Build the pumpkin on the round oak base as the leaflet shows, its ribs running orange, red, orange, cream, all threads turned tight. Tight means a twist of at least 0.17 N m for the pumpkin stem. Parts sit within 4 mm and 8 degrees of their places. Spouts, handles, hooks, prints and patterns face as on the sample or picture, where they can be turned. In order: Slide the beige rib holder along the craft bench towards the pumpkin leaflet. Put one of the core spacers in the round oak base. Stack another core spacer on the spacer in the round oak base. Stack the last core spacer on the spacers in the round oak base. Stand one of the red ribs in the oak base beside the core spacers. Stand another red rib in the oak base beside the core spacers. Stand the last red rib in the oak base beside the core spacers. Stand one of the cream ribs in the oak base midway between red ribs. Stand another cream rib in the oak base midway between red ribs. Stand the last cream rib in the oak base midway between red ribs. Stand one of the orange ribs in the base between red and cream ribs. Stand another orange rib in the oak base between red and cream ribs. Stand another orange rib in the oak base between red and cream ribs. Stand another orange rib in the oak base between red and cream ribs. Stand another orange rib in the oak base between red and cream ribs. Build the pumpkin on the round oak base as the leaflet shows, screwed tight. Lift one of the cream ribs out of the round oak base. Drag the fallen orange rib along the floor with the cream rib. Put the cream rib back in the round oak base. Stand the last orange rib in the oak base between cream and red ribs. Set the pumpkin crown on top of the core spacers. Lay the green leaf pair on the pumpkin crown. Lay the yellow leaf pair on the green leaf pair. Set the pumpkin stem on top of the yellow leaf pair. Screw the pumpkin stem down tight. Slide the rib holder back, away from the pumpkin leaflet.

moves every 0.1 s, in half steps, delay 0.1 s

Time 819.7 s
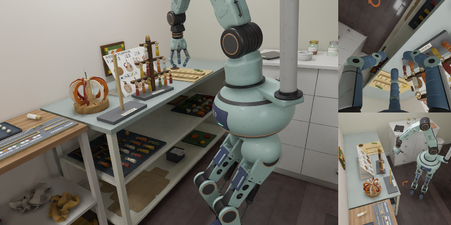C524 R517581600503598518417492555040t500472646i525514646m476514646e539459532

B500500414
B500500413
B500500411
B500500412
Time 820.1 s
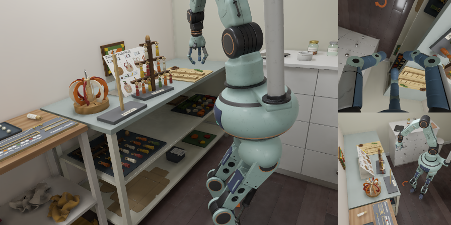C524 R542581607507598517432492573040t500472646i525514646m476514646e547459536

B500500411
B500500413
B500500414
B500500414
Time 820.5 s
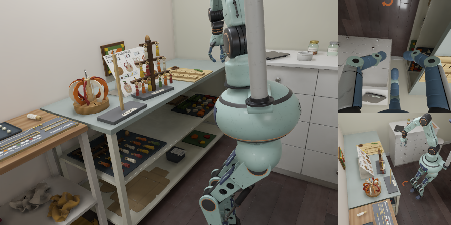C524 R573581609511598514453492588040t500472646i525514646m476514646e558459539

B500500413
B500500414
B500500416
B500500418
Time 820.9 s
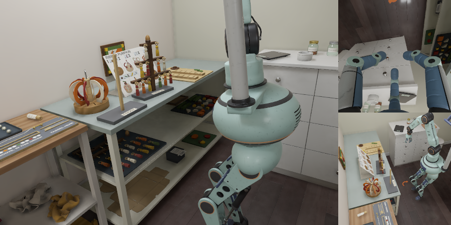C524 R605581601515598510481492598040t500472646i525514646m476514646e572459538

B500500419
B500500421
B500500422
B500500425
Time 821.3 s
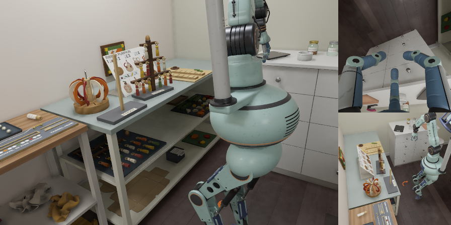C524 R627581590517598507502492600040t500472646i525514646m476514646e580459535

B500500427
B500500430
B500500431
B500500434
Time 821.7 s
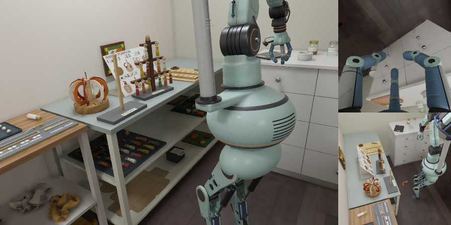C524 R648581571518598503526492596040t500472646i525514646m476514646e590459529

B500500438
B500500440
B500500444
B500500447
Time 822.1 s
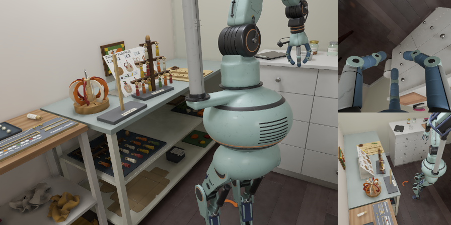C524 R659581556518598500542492590040t500472646i525514646m476514646e595459525

B500500449
B500500452
B500500456
B500500460
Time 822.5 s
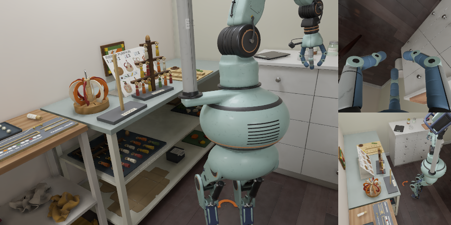C524 R668581540518598497555492583040t500472646i525514646m476514646e599459520

B500500464
B500500468
B500500472
B500500475
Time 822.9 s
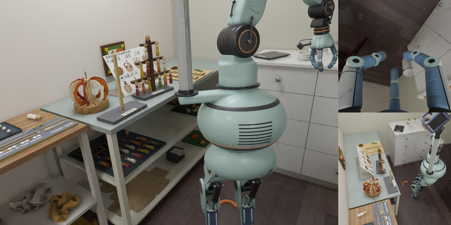C524 R672581527517598495565492576040t500472646i525514646m476514646e602459515

B500500479
B500500483
B500500487
B500500492
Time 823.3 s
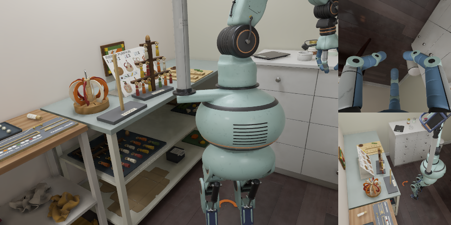C524 R674581521517598494570492572040t500472646i525514646m476514646e603459513

B500500496
hold
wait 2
Rt500497501i502501501m497501501
Rt500484504i513508504m486508504
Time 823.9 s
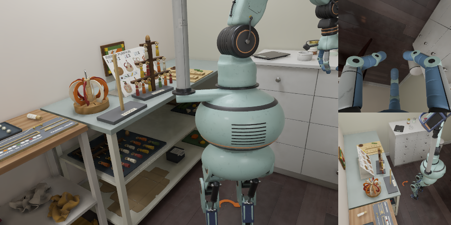C524 R674581520517598493570492571041t500471647i525514647m476514646e603459513

Rt500468505i530517505m470518505
Rt500458501i540523500m461523500
Rt500465497i534519496m467519496
Rt500476495
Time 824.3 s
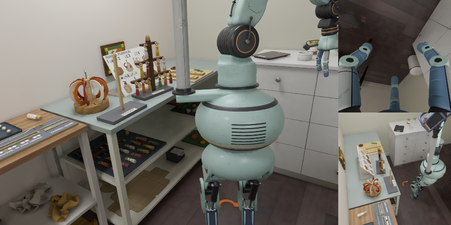C524 R674581520517598493570492571117t500434651i558533651m443533651e603459513

Ri508505497m491505497
Rt500495498
Rt500499499
R500502500t500501500
